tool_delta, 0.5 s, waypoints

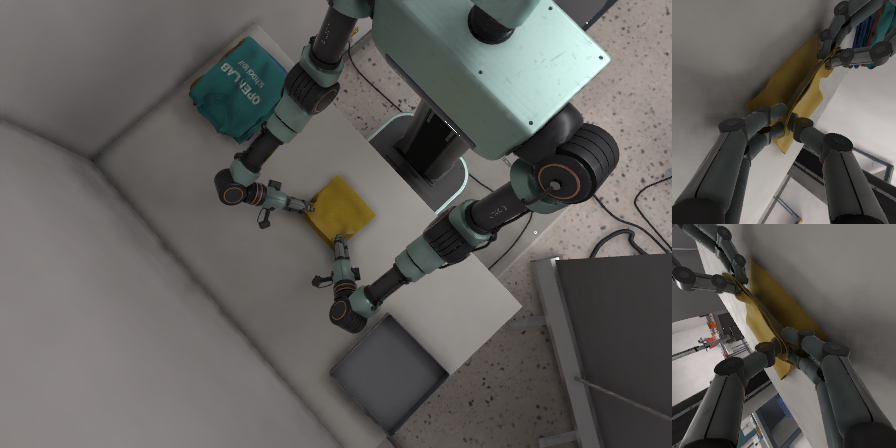R -73 1288 178, 78 61 -14, -58 79 21, 0, tips 0 -7 145, 12 5 147, -12 3 148. L 14 1287 86, -9 60 79, -16 -79 59, 0, tips 0 8 147, 12 -4 147, -12 -4 147. Base. Camera 1322, 0 99 10, 100 0 0

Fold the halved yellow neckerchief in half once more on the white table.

R500493500500500500522t500487501i500513500m500515500 L500507500500500500522t500512499i500486500m500486500 B500500500
